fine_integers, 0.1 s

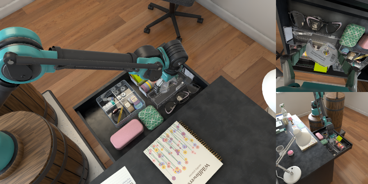R 412 698 110, -14 0 -99, -1 -100 0, 101. Camera 792 329 1004, -42 24 -87, 62 78 -9
41201,69762,11000,31330,-134,-2221,10063

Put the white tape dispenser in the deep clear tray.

41320,69741,8738,31330,-131,-2217,9610
